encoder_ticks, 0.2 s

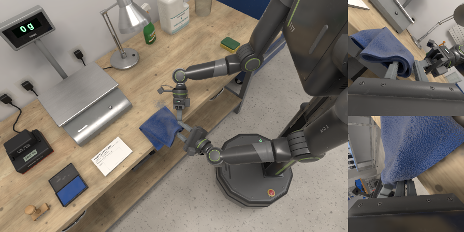R joints 17 -9 67 40 -77 3, 494 18 921, 5 74 -67, -4 -67 -74, 4. L joints -4 -5 74 93 -43 -67, 495 55 945, 71 -69 -14, -44 -59 68, 36. Torso joints 940. Camera 444 473 1743, 8 -51 -85, -100 -2 -8
2240,1946,2812,2503,1168,2077,4,2005,1987,2892,3107,1553,1291,36,940

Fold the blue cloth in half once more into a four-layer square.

2241,1948,2809,2510,1169,2074,19,2005,1987,2893,3105,1553,1294,36,940
